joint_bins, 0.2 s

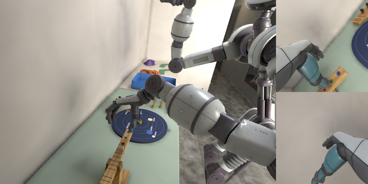R joints 76 12 -5 128 11 -95 97, 705 -168 789, 76 65 -6, 65 -76 5, 119, tips 21 -14 152, 30 130 154, 6 130 155. L joints 39 65 -29 117 34 -63 27, 669 412 186, 14 24 -96, -98 19 -10, 83, tips 21 -2 153, 33 -106 155, 9 -106 155. Torso joints 512. Base. Camera 484 997 624, 18 -90 -41, -97 -24 10

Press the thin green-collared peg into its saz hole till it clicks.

128 128 128 128 128 128 128 255 128 128 128 128 128 128 128 128 128 146 114 112 125 133 131 102 142 128 123 128 128 134 128 128 134 128 128 128 128 128
